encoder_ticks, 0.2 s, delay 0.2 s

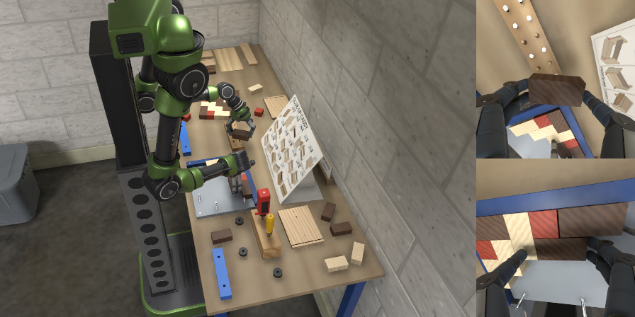R joints -25 -24 102 49 -63 99, 270 -27 57, -1 15 -99, -1 -99 -15, 90, tips 0 -53 145, 12 54 146, -12 54 146. L joints 5 -25 115 25 -57 137, 358 205 114, 1 1 -100, 86 -50 0, 75, tips 0 47 145, 12 -46 147, -12 -45 147. Torso joints 841. Base. Camera 10 -1201 1345, 17 70 -69, 97 -23 0
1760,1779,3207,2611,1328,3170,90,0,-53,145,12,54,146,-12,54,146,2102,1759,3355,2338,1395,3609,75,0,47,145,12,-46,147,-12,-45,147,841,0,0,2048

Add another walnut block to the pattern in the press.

1760,1779,3206,2612,1328,3169,87,0,-54,145,12,51,146,-12,51,146,1928,1690,3437,2379,1349,3545,60,0,38,145,12,-39,147,-12,-39,147,841,0,0,2048
